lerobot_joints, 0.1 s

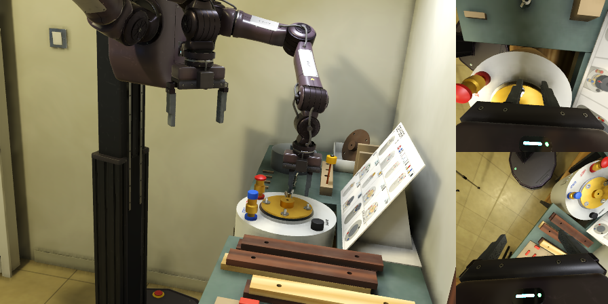R joints 161 66 -147 140 -80 24 -172, 322 -280 1158, 0 -1 -100, 58 82 -1, 110. L joints 82 24 -116 85 -60 -5 76, 470 113 878, 0 0 -100, 97 24 0, 38. Torso joints 854. Base. Camera 833 -1193 1430, -40 86 -31, 90 44 6
{"right_j1.pos": 161.2, "right_j2.pos": 66.1, "right_j3.pos": -146.5, "right_j4.pos": 139.7, "right_j5.pos": -80.4, "right_j6.pos": 23.6, "right_j7.pos": -172.2, "right_grip.pos": 100, "left_j1.pos": 81.9, "left_j2.pos": 23.9, "left_j3.pos": -116.1, "left_j4.pos": 84.9, "left_j5.pos": -60.1, "left_j6.pos": -4.9, "left_j7.pos": 75.5, "left_grip.pos": 35, "t1.pos": 853.6, "forward.pos": 0.0, "left.pos": 0.0, "turn_left.pos": 0.0}

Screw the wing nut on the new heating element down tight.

{"right_j1.pos": 161.1, "right_j2.pos": 66.1, "right_j3.pos": -146.5, "right_j4.pos": 139.7, "right_j5.pos": -80.4, "right_j6.pos": 23.6, "right_j7.pos": -172.3, "right_grip.pos": 100, "left_j1.pos": 81.5, "left_j2.pos": 20.5, "left_j3.pos": -115.4, "left_j4.pos": 80.1, "left_j5.pos": -60.8, "left_j6.pos": -3.3, "left_j7.pos": 74.6, "left_grip.pos": 34, "t1.pos": 853.6, "forward.pos": 0.1, "left.pos": 0.0, "turn_left.pos": 0.0}
